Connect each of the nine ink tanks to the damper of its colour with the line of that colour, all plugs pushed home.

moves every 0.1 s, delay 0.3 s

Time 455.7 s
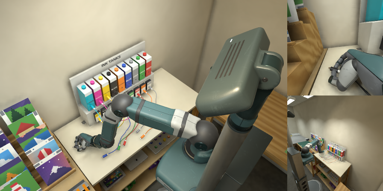C547 R402798427431565469459499591003t518534606i519558607m506546567e477683408

R500502499504495490500
R500502499506493489500
R500502499507491488500
R500502499507490488500
R500502499507490488500
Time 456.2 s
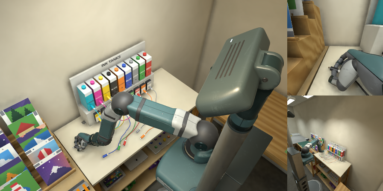C547 R402799427442576469452500588003t518534606i519558607m507546564e478679408

R500502499508489489500
R500502499508489490500
R500502499508488491500
R500502500508488491500
R500502500508488492500
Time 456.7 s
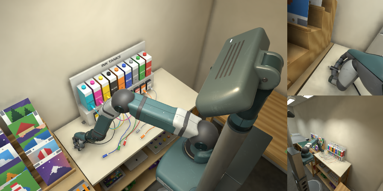C547 R402799427465590472437500578002t519535606i519558607m507546564e478675407

R500502499508488493500
R500502499507489494500
R500502500506491495500
R501502500504493496500
R501502500503495497500
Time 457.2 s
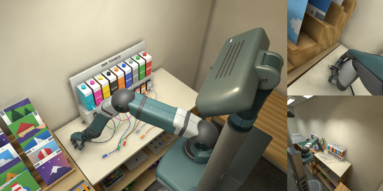C547 R403799427483596480423499564002t518535606i519558607m507546564e478674407

hold
hold
hold
hold
hold
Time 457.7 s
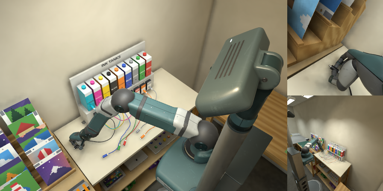C547 R403799427491598485416500555002t518535606i519558607m507546564e478673406

Rt500508496i501492496m500499500
Rt501511494i502489494
R501500500i502488494m500499499
R501497500t501511495
R500493500t501509496i502490495
R500489500t500505498i501493497
R500485500t500504499i501495498
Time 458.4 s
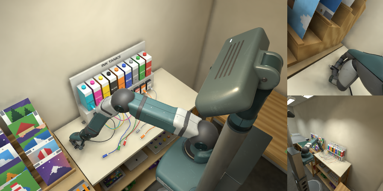C547 R403799427491598485416500555000t518536605i519557607m507545563e478673406

R500484500t500504498
R500485500
R500488500
hold
R501498500
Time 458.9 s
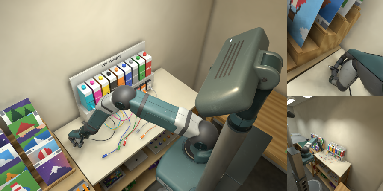C547 R403792427491598485416500555002t518535606i519557608m507545563e480668406

hold
hold
R508499495
R517497490499501500500
R526495485497503500500
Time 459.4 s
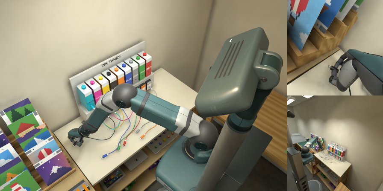C547 R403790427491598485416500555002t517535606i519557608m507545563e481665406

R533493482496504499500
R540490482495506499500t501506498i501494497
R543488483493508498500t501507497i501493496
R542486489492510498500t501508496i501492495
R537485498492512498500t501510495i502491494
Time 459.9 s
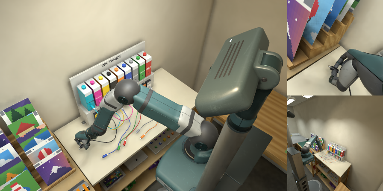C547 R414787421490598482418503557002t517535606i519557608m507545563e483658404

R529485507492514498500t501511495i502490494
R523484513492514498500t502512494i503489493
R520483515493514498500i502489494
R519481516493515498500t501510495i500490494
R519480518493516499500t502506497i496494497
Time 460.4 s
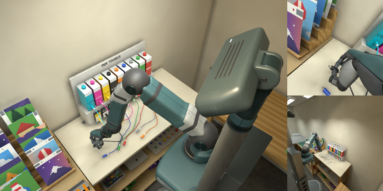C547 R434780417487595471432513572001t518535606i519557607m507545563e491644403

R520480518493515499500t502505498i500495497
R520481517493515498500t502505498i501495498
R519481517493516499500
R520483517494516499500
R520484517494515499500t500505498
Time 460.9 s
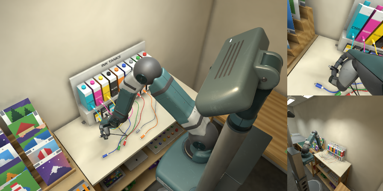C547 R446768426479590462458526587001t518535606i519557607m507545563e502634406

R519486517494515499500
R519488518494516499500
R519491517494516499500
R519494517494516499500
R518496519495516500500
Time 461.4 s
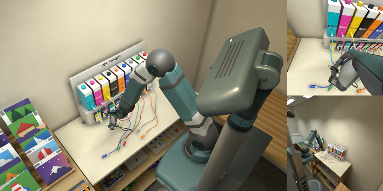C547 R455760434469586460483536592002t518534606i519557608m507545563e512626407

R517498521495516500500
R516498523495516499500
R514498525495516499500
R513498526495516500500
R513499527495517500500
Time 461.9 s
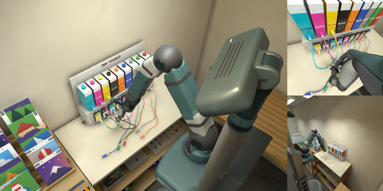C547 R465756445456582463514547587002t518534606i519557608m507545563e519623410

R512499528495517500500
R510499529495516500500
R508498531496516500500
R506499532496516500500
R501501532496514500500t501507497i501494496
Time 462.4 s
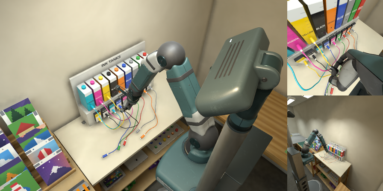C547 R471755457447579470538554575002t518534606i519557608m507545563e522624415

R496502532496512500500t501508496i501493496
R492507529497509500500t502509495i502491495
R490511524498506500500t502510495i502490495
R490511518499504500500t501511495i502489494
R493509512t501510495i502490494
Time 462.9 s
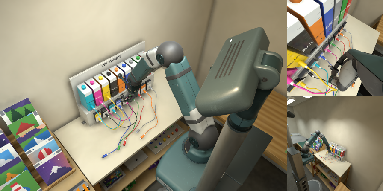C547 R471755476440577480557560556001t518535606i519557607m507545563e522629423

R496505506t501509496i502492495
Rt501505498i501495497m500501499
hold
hold
hold
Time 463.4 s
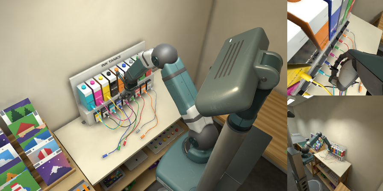C547 R467760484439577482560560552001t518535606i520557607m507545563e518636429

hold
R496500506499500499500
R491501512
R488502515499499499500
R487501515m500500501
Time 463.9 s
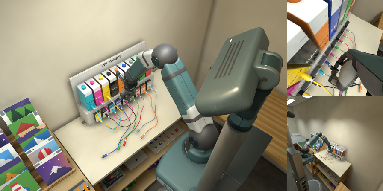C547 R467760484439577482560560552002t518535606i519557607m507546562e518636429

R489501513
R491501510
R493500508
R495499506
R497499503
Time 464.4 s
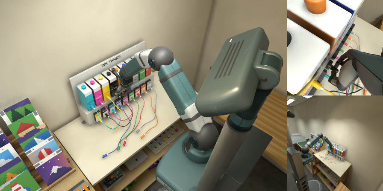C547 R461761491440577480560560552002t518535606i519557607m507546563e515642433

R499498502
R499496502t501506497i501494497
R499496502t501508496i501493496
R499496501t501509496i501491495
R499496501t502510495
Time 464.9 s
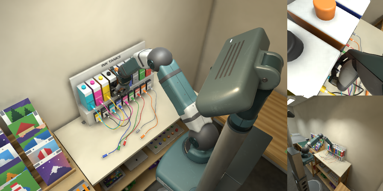C547 R459760493440577480560560552002t518535606i519557607m507546563e514644434

R499497501t501511495i502489494
Rt501512494i502489493
hold
Ri503488493
Rt502514493i503486491m500499500
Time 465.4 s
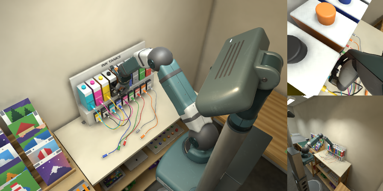C547 R459759494440577480560560552001t518536606i518557608m507546563e515643433

R499500500t503521486i505479484m500499501
R498501500t504524484i506477482
R498502501t504525483i506476481
R498502501500501500500m500500499
R498501503501503502500
R498501504503505504500
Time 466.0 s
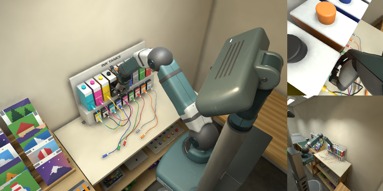C547 R459759493440577480560560552000t518536605i518557608m507545563e515643433

R496500504503507504500
R495499503502507504500
R496499504502506504500
R496499505503506504500
hold
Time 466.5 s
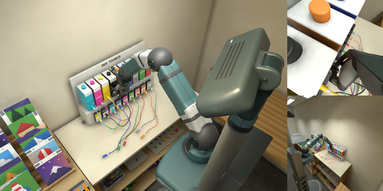C547 R458760494436575487562562549000t517536606i518557608m507545563e514643433

R497498505501501501500
hold
hold
hold
R498499503500500500500t503513493i503486492
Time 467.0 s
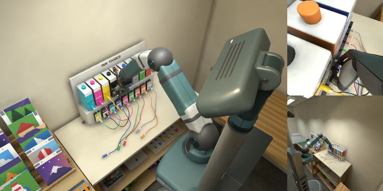C547 R457760494431572494562563546000t517537606i518557608m507545563e514642432

R500501502t500500499i500499500
Rt500498500i500502500
R500501500t500496500i499504500
R503501496501498500500t501496501
R508501492502497500500i500502500
R511501491503497501500t501500500i500502500m500500502
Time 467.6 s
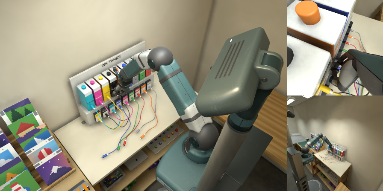C547 R457760494431572494562563546002t516535606i518559608m507545563e515642432

R511501491503498501500m500499506
R506501494m500500507
R502500498t500499500m499500506
Rm499500506
R500500500
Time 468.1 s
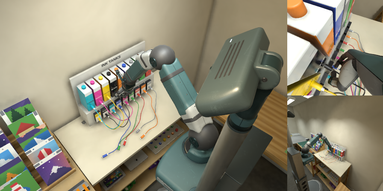C547 R462761490430572494559562551006t518532606i518562608m507544566e516639431

Rt500505500i500495500m500500504
Rt500505500m500500502
Ri500495500
Ri501495500
Rt500501500i501495500
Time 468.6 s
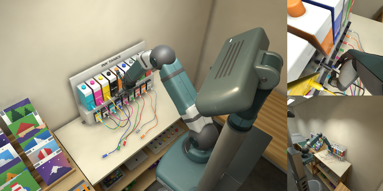C547 R462761490430572494560562551004t518533606i518561608m506544574e517639431

Rt500501500i501495499
Rt500498500i500499499
Rt500502499i500496498m500500499
Rt501505497i501494497m500500497
Rt501508496i501492496
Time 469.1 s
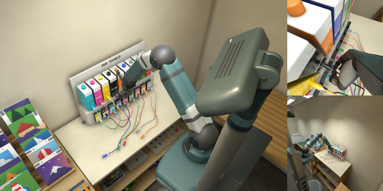C547 R462761490430572494560562551000t518536606i519554608m506544574e517639431

Rm500500497
Rt501509496i502492496m500500497
Rm500500497
Rm500500497
Rt501510494i497491494m500500497
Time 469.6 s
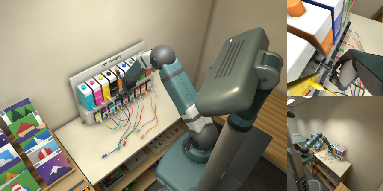C547 R462761490430572494560562551000t518536606i519552607m506544571e517639431

hold
Rt501507497i497496498m500500497
Rt502507497m500500497
R500499501t502508497i498495498m500501498
R499497501t502509496i499494496m500501500
